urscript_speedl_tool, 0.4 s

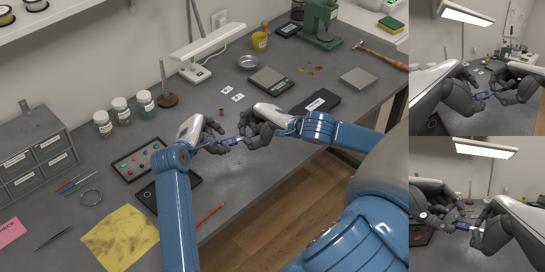R 48 1018 1013, -61 79 7, -29 -31 91, 0, tips 25 51 155, 26 78 157, 9 64 89, -14 61 79, -31 60 72. L -15 994 987, 61 71 34, 24 24 -94, 24, tips 21 -34 176, 21 -99 178, 9 -61 105, -14 -57 94, -31 -57 83. Camera 1102, -5 70 71, 100 7 0

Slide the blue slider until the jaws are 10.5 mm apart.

speedl(in_tool([-0.049, -0.012, 0.028, 0.23, -0.08, 0.41]), a=5) # right
rq_move(255) # right
set_thumb([0.000, 0.000, 0.000]) # right
set_index([0.000, 0.000, 0.000]) # right
set_middle([0.000, 0.000, 0.000]) # right
set_ring([0.000, 0.000, 0.000]) # right
set_little([0.000, 0.000, 0.000]) # right
speedl(in_tool([-0.030, -0.009, -0.196, 0.00, 0.00, 0.00]), a=5) # left
rq_move(210) # left
set_thumb([0.000, 0.000, 0.000]) # left
set_index([0.000, 0.000, 0.000]) # left
set_middle([0.000, 0.000, 0.000]) # left
set_ring([0.000, 0.000, 0.000]) # left
set_little([0.002, 0.003, 0.001]) # left
